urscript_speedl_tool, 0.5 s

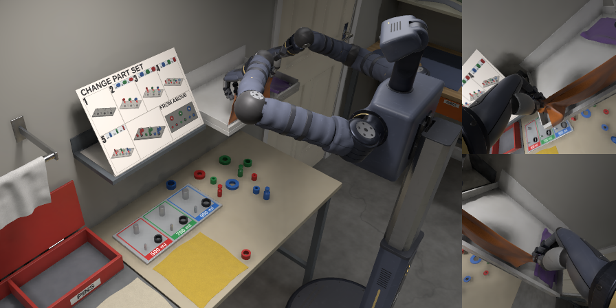R 195 928 1702, -5 100 5, -77 -7 63, 0, tips 15 42 124, 22 50 126, 3 46 125, -12 47 122, -28 49 109. L 59 932 1541, -5 100 4, 74 7 -67, 0, tips 13 -43 125, 22 -52 126, 2 -52 126, -12 -47 122, -28 -49 109. Base. Camera 1431, 3 62 79, 100 -4 0

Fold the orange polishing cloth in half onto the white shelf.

speedl(in_tool([-0.001, 0.049, 0.048, 0.17, 0.01, 0.00]), a=5) # right
rq_move(254) # right
set_thumb([0.000, 0.000, 0.000]) # right
set_index([0.000, 0.000, 0.000]) # right
set_middle([0.000, 0.000, 0.000]) # right
set_ring([0.000, 0.000, 0.000]) # right
set_little([0.000, 0.000, 0.000]) # right
speedl(in_tool([-0.002, -0.046, 0.045, -0.17, 0.00, 0.00]), a=5) # left
rq_move(255) # left
set_thumb([0.000, 0.000, 0.000]) # left
set_index([0.000, 0.000, 0.000]) # left
set_middle([0.000, 0.000, 0.000]) # left
set_ring([0.000, 0.000, 0.000]) # left
set_little([0.000, 0.000, 0.000]) # left
set_base([0.000, 0.000, 0.000])
